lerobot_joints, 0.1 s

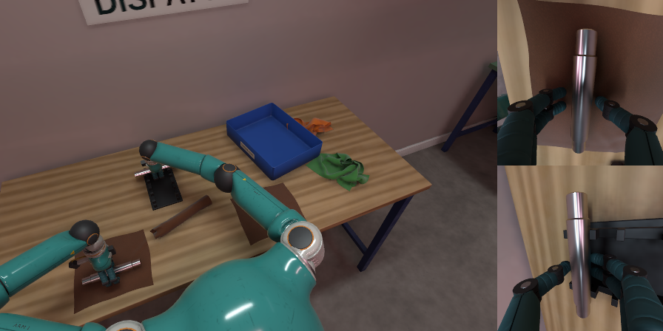R joints 109 20 -64 39 57 -75 -128, 753 -40 45, 47 -8 -88, -87 13 -48, 27, tips 0 -22 146, 12 22 147, -12 22 147. L joints 115 83 -94 125 -83 74 55, 415 240 20, -1 0 -100, 99 -15 -1, 42, tips 0 31 145, 12 -28 147, -12 -28 147. Torso joints 411. Base. Camera -181 104 977, 58 -37 -72, -53 -85 1
{"right_j1.pos": 109.0, "right_j2.pos": 20.4, "right_j3.pos": -63.8, "right_j4.pos": 38.8, "right_j5.pos": 57.3, "right_j6.pos": -75.2, "right_j7.pos": -128.2, "right_grip.pos": 21, "right_thumb_x.pos": 0.0, "right_thumb_y.pos": -21.6, "right_thumb_z.pos": 146.0, "right_index_x.pos": 11.5, "right_index_y.pos": 22.4, "right_index_z.pos": 147.0, "right_middle_x.pos": -11.5, "right_middle_y.pos": 22.3, "right_middle_z.pos": 146.7, "left_j1.pos": 115.1, "left_j2.pos": 83.4, "left_j3.pos": -94.5, "left_j4.pos": 125.1, "left_j5.pos": -82.9, "left_j6.pos": 73.7, "left_j7.pos": 55.5, "left_grip.pos": 33, "left_thumb_x.pos": 0.0, "left_thumb_y.pos": 30.8, "left_thumb_z.pos": 145.0, "left_index_x.pos": 11.5, "left_index_y.pos": -28.1, "left_index_z.pos": 146.8, "left_middle_x.pos": -11.5, "left_middle_y.pos": -28.3, "left_middle_z.pos": 146.6, "t1.pos": 411.0, "forward.pos": 0.0, "left.pos": 0.0, "turn_left.pos": 0.0}

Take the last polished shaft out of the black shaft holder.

{"right_j1.pos": 109.0, "right_j2.pos": 20.5, "right_j3.pos": -63.8, "right_j4.pos": 39.0, "right_j5.pos": 57.3, "right_j6.pos": -75.2, "right_j7.pos": -128.2, "right_grip.pos": 7, "right_thumb_x.pos": 0.0, "right_thumb_y.pos": 7.8, "right_thumb_z.pos": 130.7, "right_index_x.pos": 11.5, "right_index_y.pos": -1.7, "right_index_z.pos": 137.1, "right_middle_x.pos": -11.5, "right_middle_y.pos": -0.8, "right_middle_z.pos": 137.7, "left_j1.pos": 115.1, "left_j2.pos": 83.4, "left_j3.pos": -94.5, "left_j4.pos": 125.1, "left_j5.pos": -82.9, "left_j6.pos": 73.7, "left_j7.pos": 55.5, "left_grip.pos": 33, "left_thumb_x.pos": 0.0, "left_thumb_y.pos": 30.3, "left_thumb_z.pos": 145.0, "left_index_x.pos": 11.5, "left_index_y.pos": -28.8, "left_index_z.pos": 146.7, "left_middle_x.pos": -11.5, "left_middle_y.pos": -28.9, "left_middle_z.pos": 146.6, "t1.pos": 411.0, "forward.pos": 0.0, "left.pos": 0.0, "turn_left.pos": 0.0}
